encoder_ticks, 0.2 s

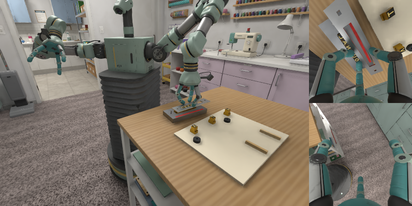R joints 87 63 -45 141 -127 110 -48, 418 -221 1025, 61 31 -73, 10 -95 -31, 142, tips 0 -82 147, 71 41 147, -71 41 147. L joints -5 134 -22 133 -84 51 66, 287 436 863, 2 3 -100, 63 78 4, 37, tips 0 31 146, 19 -15 144, -19 -15 144. Torso joints 227. Base. Camera 946 503 1166, -85 -31 -43, -34 94 -1
3033,2764,1533,3649,598,3297,1496,142,0,-82,147,71,41,147,-71,41,147,1994,3570,1793,3558,1096,2623,2794,37,0,31,146,19,-15,144,-19,-15,144,227,0,0,2048

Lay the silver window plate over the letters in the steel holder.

3032,2763,1532,3649,597,3297,1497,142,0,-82,147,71,41,147,-71,41,147,1988,3569,1803,3641,1015,2597,2892,23,0,22,143,17,-10,142,-16,-9,142,227,0,0,2048
